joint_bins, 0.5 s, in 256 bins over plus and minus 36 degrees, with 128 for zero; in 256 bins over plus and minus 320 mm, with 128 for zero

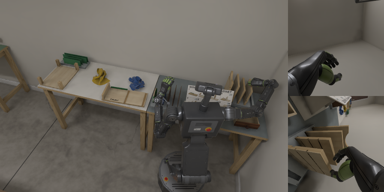R joints 39 66 15 60 -91 92 68, 481 -626 250, 68 -21 -70, 31 95 0, 32, tips 15 24 124, 24 70 125, 6 70 125, -10 40 66, -22 39 60. L joints 2 12 12 130 -43 34 94, 398 172 375, 68 -69 25, 19 -17 -97, 28, tips 15 -25 124, 22 -69 125, 4 -69 125, -13 -69 122, -28 -71 110. Torso joints 460. Base. Camera -921 460 1528, 70 -2 -71, -1 -100 1

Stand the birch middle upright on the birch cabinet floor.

131 118 117 107 123 114 107 83 128 128 128 128 128 128 128 128 128 128 128 128 128 128 128 128 128 128 128 128 128 128 75 128 128 128 128 128 128 128 128 128 128 128 128 128 128 128 128 128 128 128
